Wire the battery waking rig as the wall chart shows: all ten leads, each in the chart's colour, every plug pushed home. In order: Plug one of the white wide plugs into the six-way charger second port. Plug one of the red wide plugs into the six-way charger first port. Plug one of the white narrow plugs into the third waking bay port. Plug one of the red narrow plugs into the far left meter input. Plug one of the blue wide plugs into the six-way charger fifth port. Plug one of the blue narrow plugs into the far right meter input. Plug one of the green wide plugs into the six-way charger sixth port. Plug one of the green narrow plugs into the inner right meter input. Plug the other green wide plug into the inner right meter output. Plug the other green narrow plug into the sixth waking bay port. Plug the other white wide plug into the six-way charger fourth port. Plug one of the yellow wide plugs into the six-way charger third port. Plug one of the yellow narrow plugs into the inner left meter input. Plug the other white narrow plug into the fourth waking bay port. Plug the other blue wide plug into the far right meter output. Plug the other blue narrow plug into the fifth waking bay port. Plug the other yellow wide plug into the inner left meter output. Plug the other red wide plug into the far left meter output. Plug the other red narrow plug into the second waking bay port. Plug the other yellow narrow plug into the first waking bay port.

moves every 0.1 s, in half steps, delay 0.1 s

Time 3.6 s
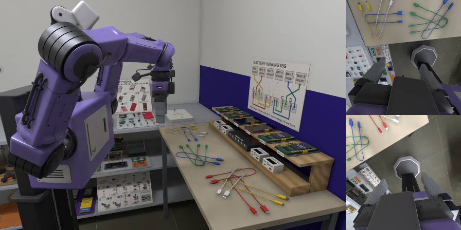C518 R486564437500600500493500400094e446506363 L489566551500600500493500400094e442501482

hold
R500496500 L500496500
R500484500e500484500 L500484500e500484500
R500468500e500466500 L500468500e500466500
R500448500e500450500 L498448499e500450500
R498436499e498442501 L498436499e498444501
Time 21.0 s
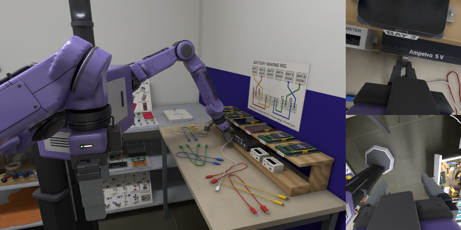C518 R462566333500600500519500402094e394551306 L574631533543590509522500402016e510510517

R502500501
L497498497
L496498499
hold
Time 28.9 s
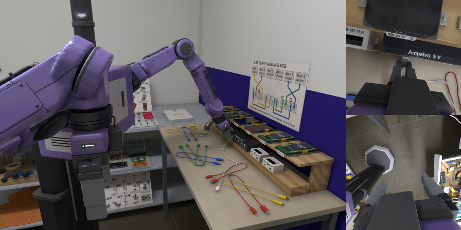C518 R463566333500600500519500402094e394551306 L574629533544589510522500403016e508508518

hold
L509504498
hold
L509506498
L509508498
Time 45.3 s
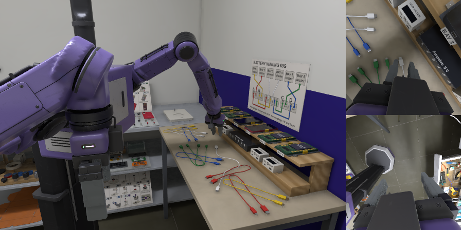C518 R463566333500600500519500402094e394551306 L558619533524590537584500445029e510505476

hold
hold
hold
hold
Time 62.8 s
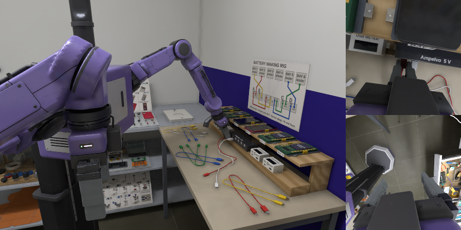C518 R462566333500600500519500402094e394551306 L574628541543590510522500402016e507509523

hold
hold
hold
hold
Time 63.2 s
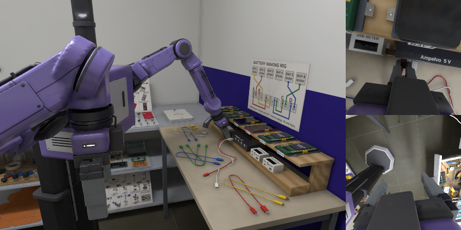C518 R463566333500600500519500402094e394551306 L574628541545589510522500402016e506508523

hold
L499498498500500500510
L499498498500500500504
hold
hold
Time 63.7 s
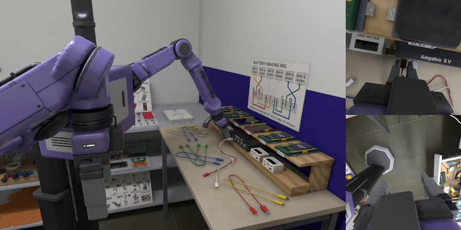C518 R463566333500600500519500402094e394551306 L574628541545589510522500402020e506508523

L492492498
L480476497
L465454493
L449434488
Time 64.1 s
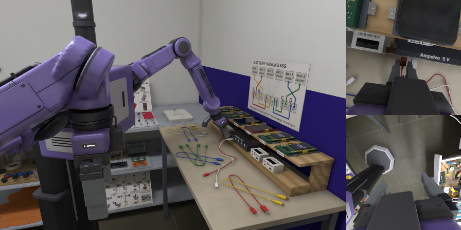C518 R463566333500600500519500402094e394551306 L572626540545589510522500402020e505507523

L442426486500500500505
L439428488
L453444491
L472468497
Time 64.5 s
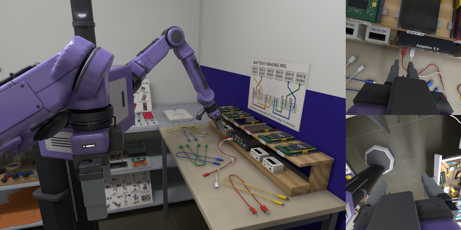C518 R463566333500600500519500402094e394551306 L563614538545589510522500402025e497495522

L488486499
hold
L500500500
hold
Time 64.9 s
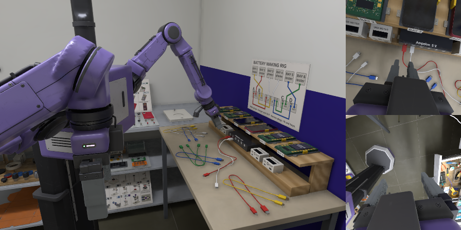C518 R463566333500600500519500402094e394551306 L561612538545589510522500402025e494491521

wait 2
L502502494500504500500
L502508471501516504500
L503520426501540511500
L503532368502570517500
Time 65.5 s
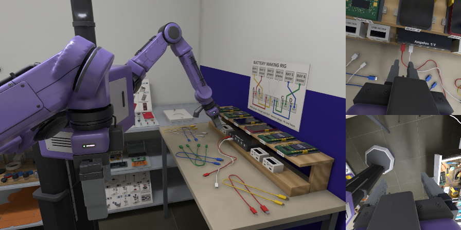C518 R463566333500600500519500402094e394551306 L561612535544589508518501402025e494491521

L495542312501602521500
L480544267499630520500e537532487
L461538241495650517500e542538484
L438524230491662510500e542542482
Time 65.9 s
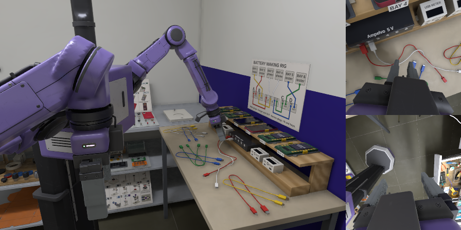C518 R463566333500600500519500402094e394551306 L560619506532594487462500408025e498495519

L423508241487664503500e539544488
L416492268483654495500e534544490
L418482306480636490500e528540495
L429478350480610488500
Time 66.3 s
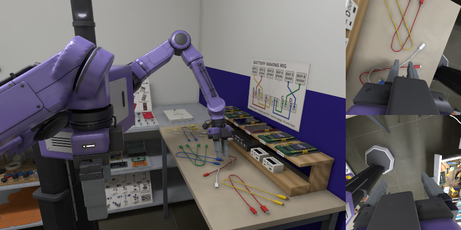C518 R463566333500600500519500402094e394551306 L549621465507593463404496471025e505501515

L447480399484578491500
L468486442489546495500
hold
hold
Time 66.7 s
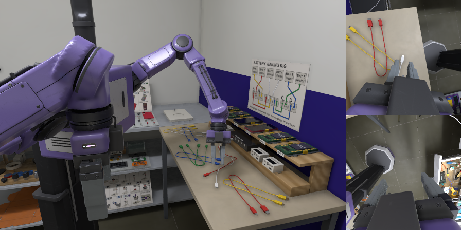C518 R463566333500600500519500402094e394551306 L540618448493589456401500514025e508505514

hold
hold
L501530498500502500500
L499564496
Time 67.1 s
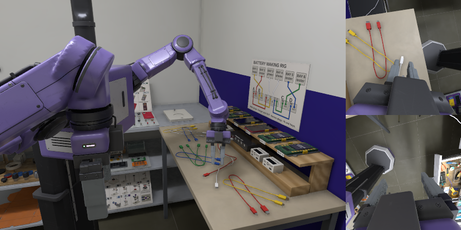C518 R463566333500600500519500402094e394551306 L540618448493589455401500516025e508506515

L499596496500504500500
L501608496500504500500
L501598498
L500576500
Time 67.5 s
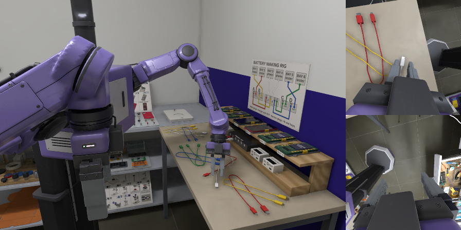C518 R463566333500600500519500402094e394551306 L540632447491589455402499518025e513515513

L498546499
hold
hold
hold
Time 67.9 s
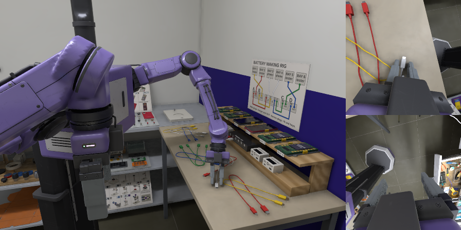C518 R463566333500600500519500402094e394551306 L540640447491589456402500519025e516523511

hold
L499500502500500500475
hold
hold
hold
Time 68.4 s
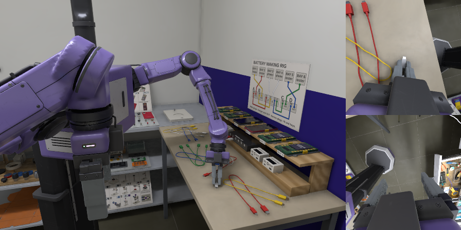C518 R463566333500600500519500402094e394551306 L540640447491589456402500518012e516523511

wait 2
L502474501
L503446503498498499500
L513412514498486499500
L521394529500472500500
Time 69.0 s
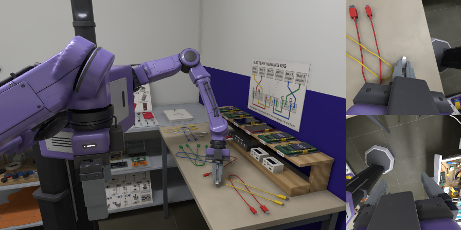C518 R463566333500600500519500402094e394551306 L540635447492589455402500518012e515521512

L538392550500454500500
L551402566499444502500
L559418580498434501500
L559430588498428501500
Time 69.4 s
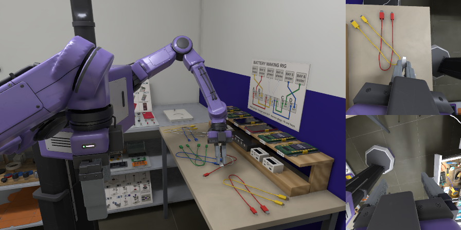C518 R463566333500600500519500402094e394551306 L547619455504589454400500493012e508507518

L553438593498424499500
L547442596500424500500
L540446598500422500500
L535448599500422500500
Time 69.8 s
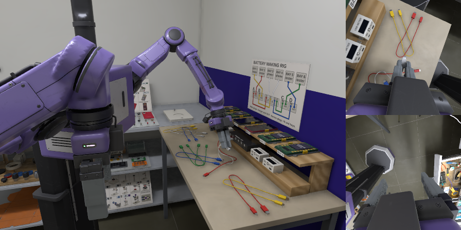C518 R463566333500600500519500402094e394551306 L555608470522588458412500453012e499497523

L532452602500420500500
L529454605501420498500
L526460609501420498500
L525466613501420498500
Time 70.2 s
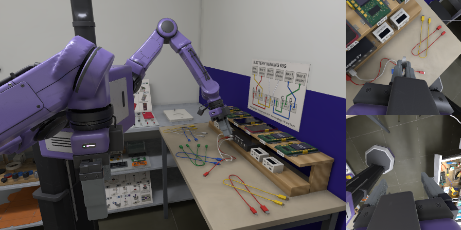C518 R463566333500600500519500402094e394551306 L560600486538588471440500420012e490488521

L522474616501422498500
L521482620501422498500
L519492627501426498500
L518500631502428501500
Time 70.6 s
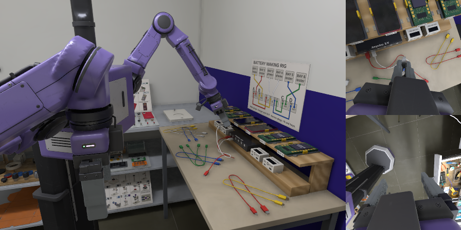C518 R463566333500600500519500402094e394551306 L563596505547588490480499402012e486482515

L520512634502434501500
L527520632502442499500
L538530618502460499500
L549536596
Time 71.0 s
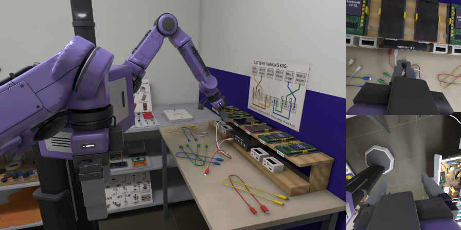C518 R463566333500600500519500402094e394551306 L567598526548587508516500401012e490483510

L551538566500492500500
L546532537
L531522517
hold
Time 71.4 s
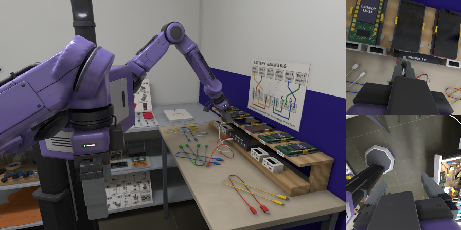C518 R463566334500600500519500402094e394551306 L575604537547588511522500403012e497490514

hold
hold
L500500500
hold
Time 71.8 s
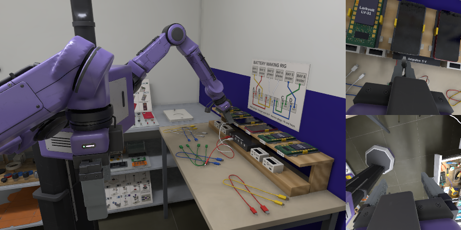C518 R463566333500600500519500402094e394551306 L576604537547587511522500402012e499492514

hold
L506500500
L510500501
L514500504
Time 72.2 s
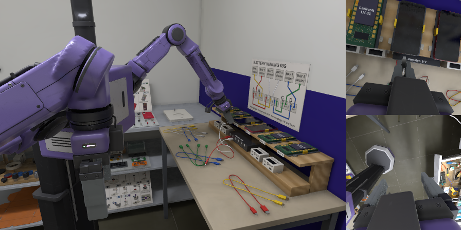C518 R463566333500600500519500402094e394551306 L576605537547587511522500402012e499492514

L515500504
L517500505
L517500505
L517500505
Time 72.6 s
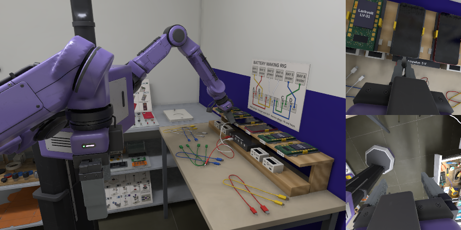C518 R463566333500600500519500402094e394551306 L578605538547588510522500402012e500493514

L515500504
hold
hold
L515500504
L519500505
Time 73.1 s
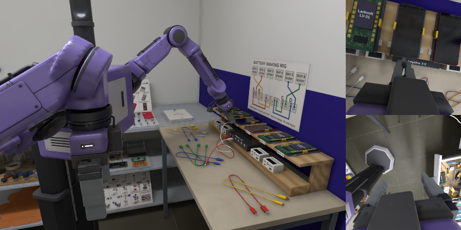C518 R462566333500600500519500402094e394551306 L579605538546588510522500402012e501494514

L523500506
L526500505
hold
hold
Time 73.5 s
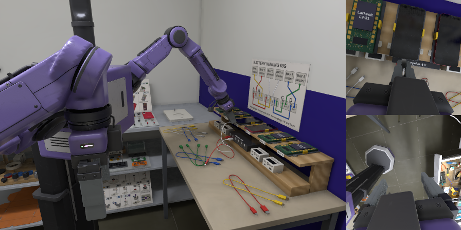C518 R462566333500600500519500402094e394551306 L580605538546588510522500402012e501495513

hold
hold
L508500502
L498500499
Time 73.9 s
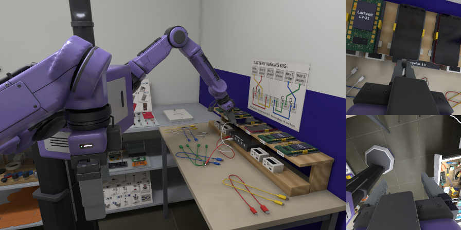C518 R462566333500600500519500402094e394551306 L580605538545588510522500402012e502495513

L496500499
hold
hold
hold
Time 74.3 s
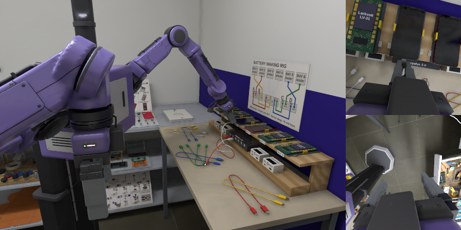C518 R463566333500600500519500402094e394551306 L580605538547587511522500403012e500494514

hold
L499500498500500500510
L499500498500500500507
hold
hold
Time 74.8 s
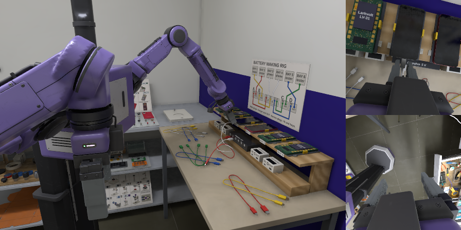C518 R463566333500600500519500402094e394551306 L579605538547587511522500403019e500494514

L496496499
L483480495
L466460487500504500500
L450456472500524500500
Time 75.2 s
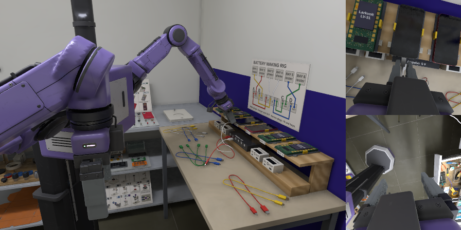C518 R463566333500600500519500402094e394551306 L578603538547587511522500403019e500493514

L439464457500548500506
L439484448499568502500
L448500449499580502500e435502596
L457512451499586502500e447522596
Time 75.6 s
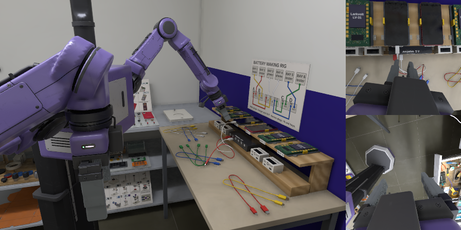C518 R463566333500600500519500402094e394551306 L569598531549587499497500400025e489487520

L463516453499588502500
L467516454500588500500
L468516456500588500500
L472518459500588500500
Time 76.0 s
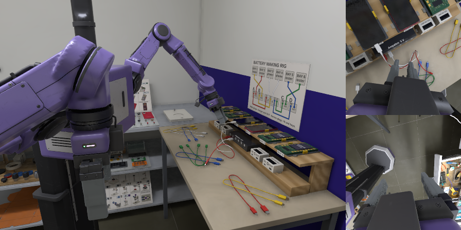C518 R463566333500600500519500402094e394551306 L563600523542588476450500413025e482491535

L473518462499588502500
L475518462499588502500
L475518464499588502500
L475518464500588500500
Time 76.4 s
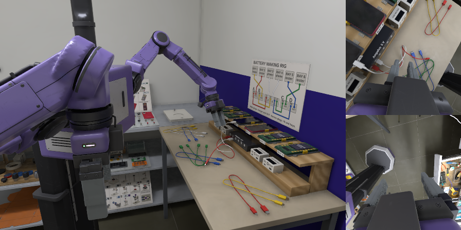C518 R463566333500600500519500402094e394551306 L558603517525588459415500448025e480500544

L475518464500588500500
L475518464500588500500
L475518464502586501500
L475520464502586501500
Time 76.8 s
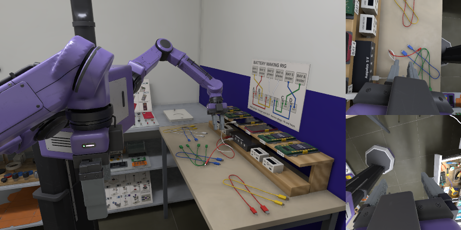C518 R463566333500600500519500402094e394551306 L554606511502588453400500496025e484508547

L475518462500586500500
L475518462500588500500
L475518462500588500500
L474520460501588498500
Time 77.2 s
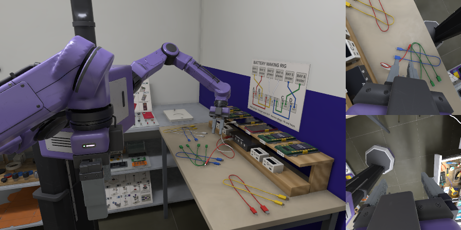C518 R463566333500600500519500402094e394551306 L550609505480589458410500544025e492514544

L472522457501586498500
L471522455501586498500
L469522454500586500500
L467522452500582500500
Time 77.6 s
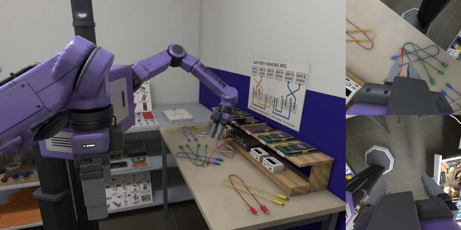C518 R463566333500600500519500402094e394551306 L546613498463589473441500581025e500515537

L467524452500576500500
L468522456500564500500
L473520462500550500500
L482512474500532500500
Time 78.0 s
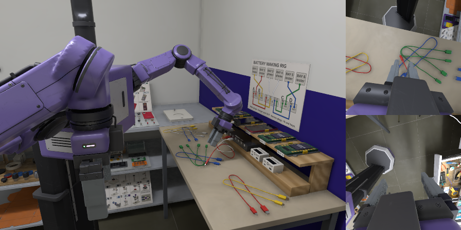C518 R463566333500600500519500402094e394551306 L541616490455589491480500598025e507516529

hold
L497502495
hold
hold
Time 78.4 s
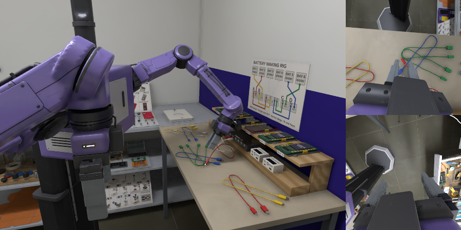C518 R463566333500600500519500402094e394551306 L539618488454589496490500600025e509516525

L500494500501476496496
L500490500503454490500
L499488502505430483500
L497490503509420475500
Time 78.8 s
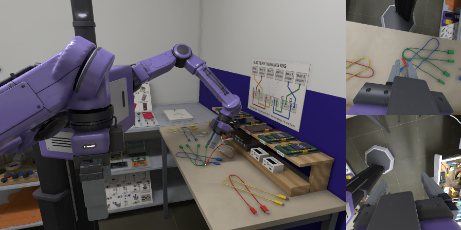C518 R463566333500600500519500402094e394551306 L539617488458590490476499597021e507515527

L498490501514410471500
L498492499521404468500
L498496499526398472500
L499498502532392475500
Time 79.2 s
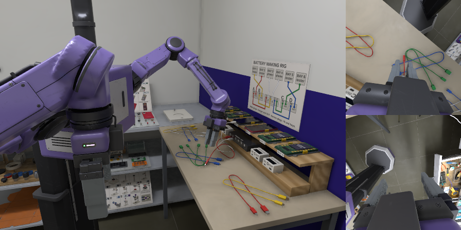C518 R463566334500600500519500402094e394551306 L539616488481597483432500573021e499507532

L499500502532388482500
L499502504530384488500
L499504504524380494500
L499508504517378498500
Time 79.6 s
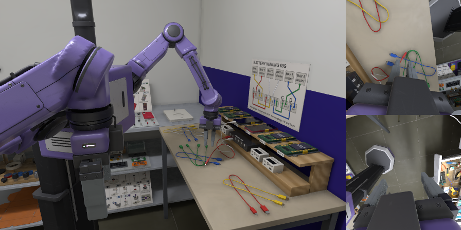C518 R463566333500600500519500402094e394551306 L538616488498600494402500518021e498493517

L497510503510376501500
L497514503506374502500
L497514503502374501500
L499516504500376500500
